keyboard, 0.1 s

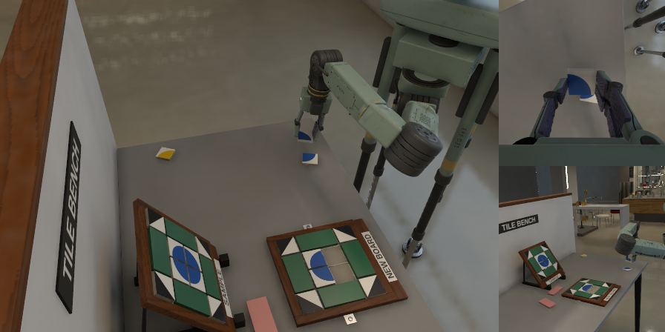R 181 811 1016, -13 99 1, 99 13 0, 47. Base. Camera 885, 0 69 73, 100 0 0

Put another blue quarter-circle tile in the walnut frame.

> d1 r3 s24 k1 q1 j2 x6
